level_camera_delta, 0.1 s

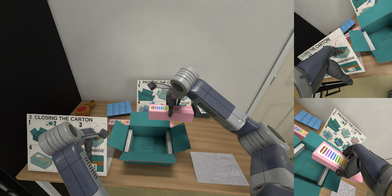R 108 374 471, 0 100 0, 6 0 100, 50, tips 15 11 125, 21 76 125, 4 77 125, -13 76 121, -28 75 109. L -235 474 329, 0 100 0, 20 0 -98, 96, tips 15 12 123, 21 -106 124, 4 -106 125, -13 -107 122, -28 -104 102. Base. Head -11 33. Camera 684, 0 55 84, 100 0 0

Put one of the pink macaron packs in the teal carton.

R457532492500500500485t499523497i500489498m500493498r500497499l500499500 L500500500 B500500500
